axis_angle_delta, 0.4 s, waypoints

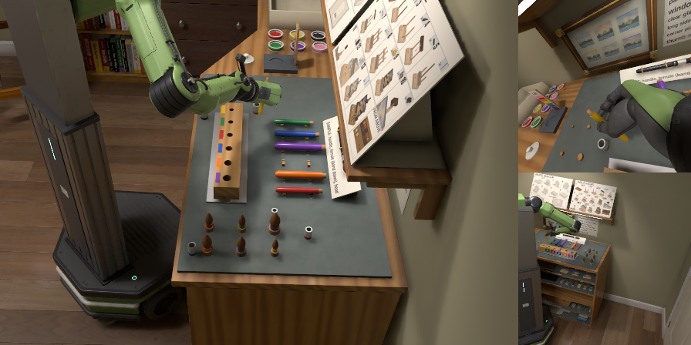R 396 -329 952, 50 64 -59, 68 -70 -19, 7, tips 15 35 124, 24 57 125, 7 57 125, -10 42 56. Base. Camera -595 -1321 1972, 50 51 -70, 74 -68 4

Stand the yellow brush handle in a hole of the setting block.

position: -2.9 3.2 3.2; rotation: 0.46 -0.46 0.76 26.5; gripper: 0.0; thumb: 0.2 1.6 -0.6; index: -0.1 -0.8 -0.3; middle: -0.1 -0.7 -0.3; ring: 0.0 0.0 0.0
base: 0.0 0.0 0.0
